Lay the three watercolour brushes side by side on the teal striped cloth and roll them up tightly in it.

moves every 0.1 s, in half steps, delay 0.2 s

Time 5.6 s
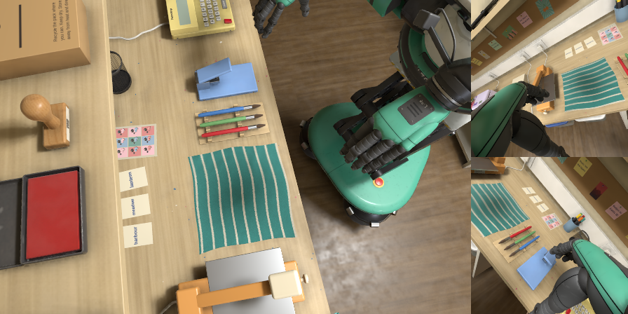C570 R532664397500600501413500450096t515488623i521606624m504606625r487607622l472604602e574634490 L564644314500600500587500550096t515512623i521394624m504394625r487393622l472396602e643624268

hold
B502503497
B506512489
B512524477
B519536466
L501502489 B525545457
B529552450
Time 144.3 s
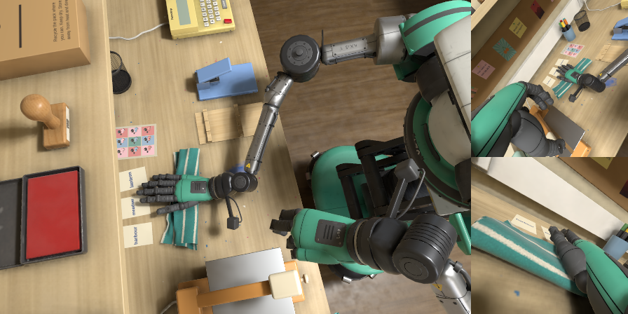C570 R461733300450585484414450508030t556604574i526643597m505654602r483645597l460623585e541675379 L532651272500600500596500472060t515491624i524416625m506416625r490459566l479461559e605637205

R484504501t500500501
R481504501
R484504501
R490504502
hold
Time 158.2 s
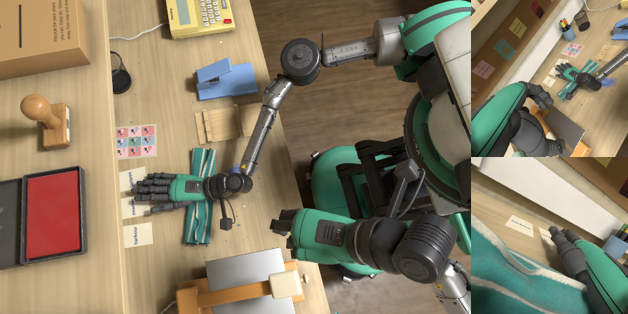C570 R458732301449585486414450510030t556604574i526643597m505654602r483645597l460623585e541676377 L532651272500600500596500472060t515491624i524416625m506416625r490459566l479461559e605637205

R522504500
R525504500e498496508
R525504500
R523504499
R521504500
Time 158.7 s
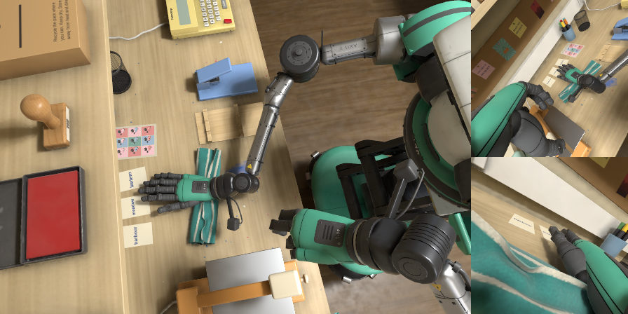C570 R463732300450585486414451510030t556604574i526643597m505654602r483645597l460623585e541676379 L532651272500600500596500472060t515491624i524416625m506416625r490459566l479461559e605637205

R515504501
Rt499500500
hold
hold
hold
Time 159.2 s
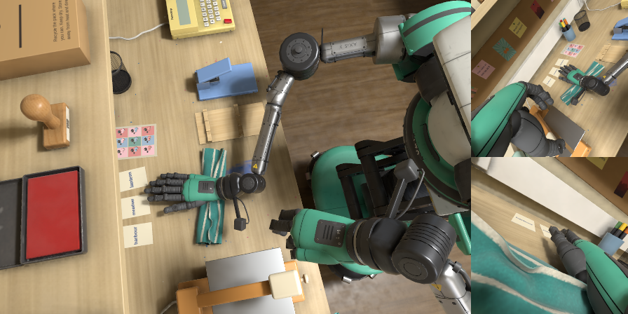C570 R466732301450585486414451510029t555604574i526643597m505654602r483645597l460623585e541675381 L532651272500600500596500472060t515491624i524416625m506416625r490459566l479461559e605637205

R507502499t501500500
R513500498
R516500499
R516502499
hold
hold
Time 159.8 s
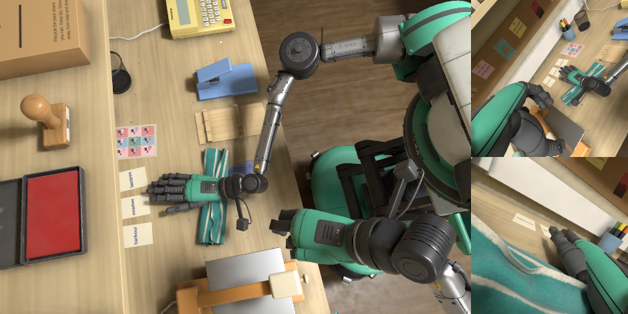C570 R468732300450585486414451510030t556604574i526643597m505654602r483645597l460623585e541675382 L532651272500600500596500472060t515491624i524416625m506416625r490459566l479461559e605637205

hold
R506502501
R513500500
R516500499
R515502501t500500501
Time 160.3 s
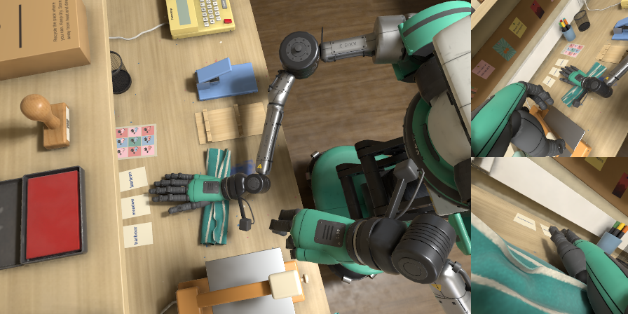C570 R470732300450585486414451510030t556604574i526643597m505654602r483645597l460623585e541676382 L532651272500600500596500472060t515491624i524416625m506416625r490459566l479461559e605637205

hold
R504502500
Rt500499500
Rt498501500
Rt499501500
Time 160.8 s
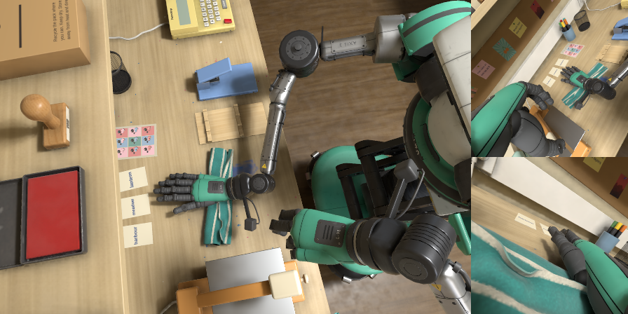C570 R472732300449585485414450510030t556603575i526643597m505654602r483645597l460623585e541676383 L532651272500600500596500472060t515491624i524416625m506416625r490459566l479461559e605637205

hold
hold
R504502500t501500499
R511500501t500500499
R515500501
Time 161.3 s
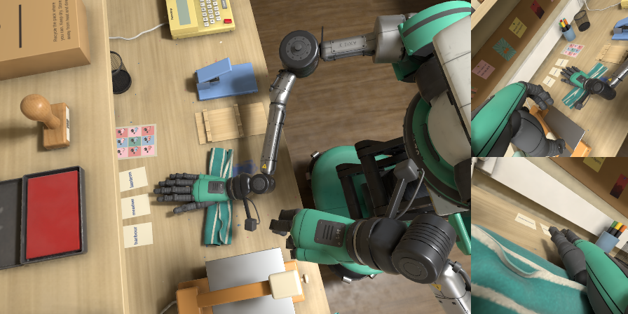C570 R473732300449585485414450510030t555604575i526643597m505654602r483645597l460623585e541676383 L532651272500600500596500472060t515491624i524416625m506416625r490459566l479461559e605637205

R516500499
hold
R504500500
hold
Rt500500501
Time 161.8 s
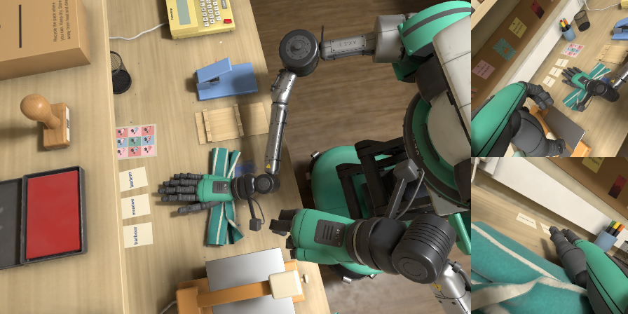C570 R475732300449585485414450510030t555604574i526643597m505654602r483645597l460623585e541676384 L532651272500600500596500472060t515491624i524416625m506416625r490459566l479461559e605637205

hold
hold
R507500499e499494497
R512500499
R514500499
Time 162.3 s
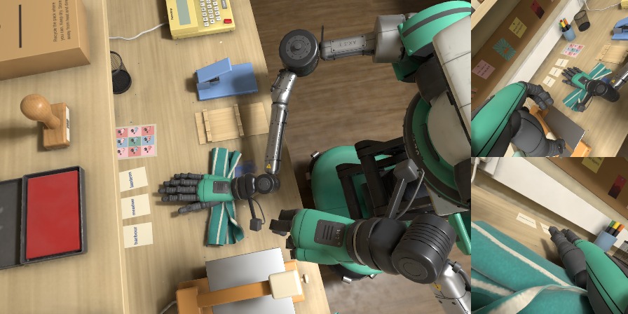C570 R476732300449585485414450510030t556604575i526643597m505654602r483645597l460623585e541676384 L532651272500600500596500472060t515491624i524416625m506416625r490459566l479461559e605637205

R513500500
R509500500
hold
Rt499501499
hold
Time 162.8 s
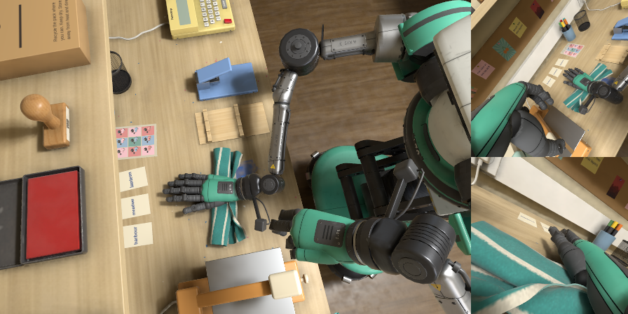C570 R479732300449585485414450510030t556604575i526643597m505654602r483645597l460623585e541676384 L532651272500600500596500472060t515491624i524416625m506416625r490459566l479461559e605637205

Rt500500499
Rt501500500
hold
hold
hold
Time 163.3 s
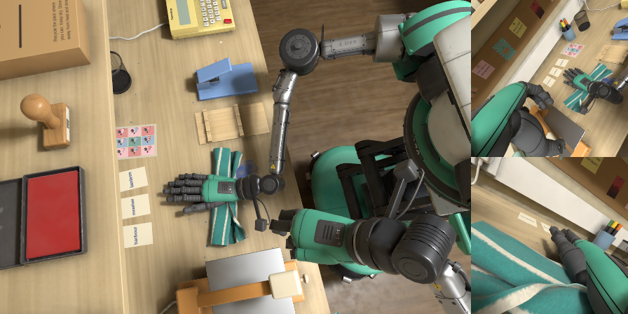C570 R479732300449585485414450510029t556604574i526643597m505654602r483645597l460623585e541676384 L532651272500600500596500472060t515491624i524416625m506416625r490459566l479461559e605637205

Rt499500501
hold
R502500501
R506500501t501500500
R511500501
R513500500
R513500500
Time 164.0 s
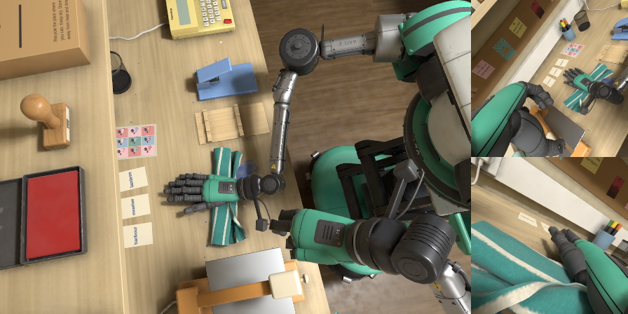C570 R480732300449585485414450510030t557603575i526643597m505654602r483645597l460623585e541676385 L532651272500600500596500472060t515491624i524416625m506416625r490459566l479461559e605637205

R512500499t498501500
hold
Rt498501500
hold
R500498500t501500500
R509484500
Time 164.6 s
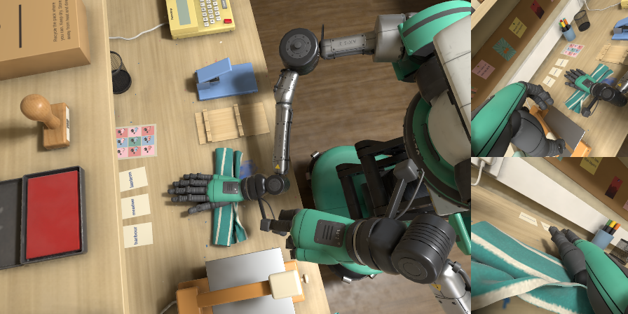C570 R482732300449585485414450510029t556604574i526643597m505654602r483645597l460623585e541676385 L532651272500600500596500472060t515491624i524416625m506416625r490459566l479461559e605637205

R516466499
R509456500t499500500e494474508
R491458500t498501500
R463476501t499500500
R445494501
